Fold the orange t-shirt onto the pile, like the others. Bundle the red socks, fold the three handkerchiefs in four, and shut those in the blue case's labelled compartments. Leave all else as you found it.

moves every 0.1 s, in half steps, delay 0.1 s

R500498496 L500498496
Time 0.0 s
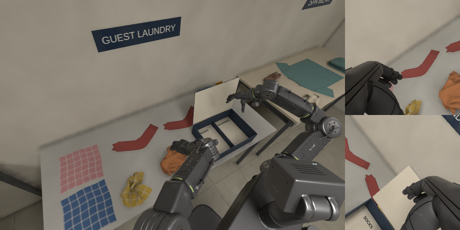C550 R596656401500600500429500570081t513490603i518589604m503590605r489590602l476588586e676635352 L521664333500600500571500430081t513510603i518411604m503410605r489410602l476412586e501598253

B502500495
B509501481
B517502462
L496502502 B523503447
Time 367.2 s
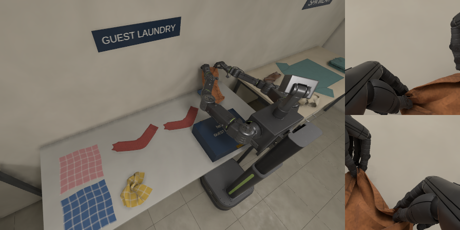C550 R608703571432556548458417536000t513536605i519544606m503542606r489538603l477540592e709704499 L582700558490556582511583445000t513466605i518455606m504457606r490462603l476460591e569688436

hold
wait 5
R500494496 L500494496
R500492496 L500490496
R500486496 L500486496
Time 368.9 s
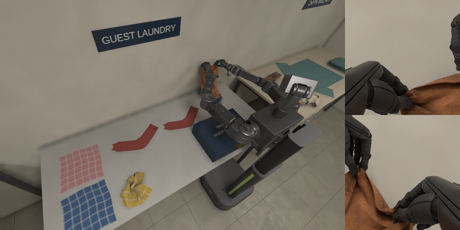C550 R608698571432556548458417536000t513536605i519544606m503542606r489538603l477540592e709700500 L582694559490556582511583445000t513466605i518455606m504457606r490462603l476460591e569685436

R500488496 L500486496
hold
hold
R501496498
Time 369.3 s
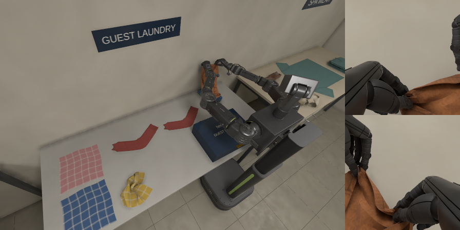C550 R608696571432556548458417536000t513536605i519544606m503542606r489538603l477540592e710698500 L582692558490556582511583445000t513466605i518455606m504457606r490462603l476460591e569683436

hold
hold
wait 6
R500500496
R499506497 L500506496
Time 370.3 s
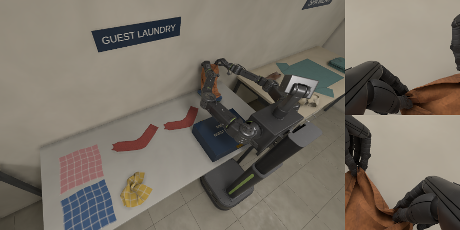C550 R608696571432556548458417536000t513536605i519544606m503542606r489538603l477540592e710698500 L582692558490556582511583445000t513466605i518455606m504457606r490462603l476460591e569683436

R501514498 L500518496e505510503
R500522500 L502528497
R500528500 L502534497
R500532500 L504538498
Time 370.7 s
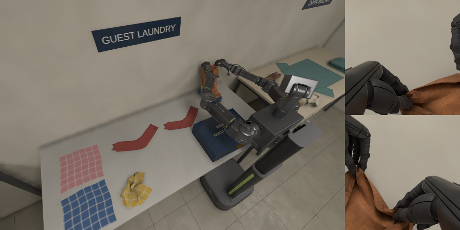C550 R608699572432556548458417536000t513536605i519544606m503542606r489538603l477540592e709701500 L582695558490556582511583445000t513466605i518455606m504457606r490462603l476460591e569686437

R500532500 L502542497
R502534501 L504544498
R502534501 L504544498
R503536499 L505542496
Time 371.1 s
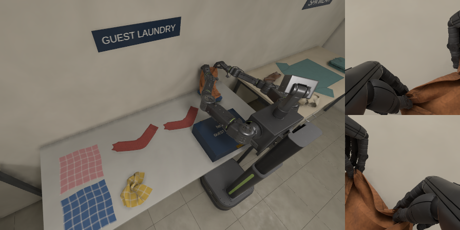C550 R608704572432556548458417536000t513536605i519544606m503542606r489538603l477540592e708704499 L583702559490556582511583445000t513466605i518455606m504457606r490462603l476460591e570690437

R504534498 L506542494e511526502
R506534494 L506540490
R508534491 L507538488
R511534485501500498500 L510536483
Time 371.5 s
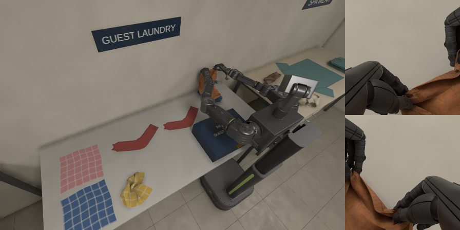C550 R609711572432556548458417536000t513536605i519544606m503542606r489538603l477540592e708710497 L584711558490556582511583445000t512466605i518455606m504457606r490462603l476460591e571696437

R511532481499500497500 L514534480498500499500
R516530477 L517532475
R518528473 L519530472
R518524469498500499500 L518526469496500500500
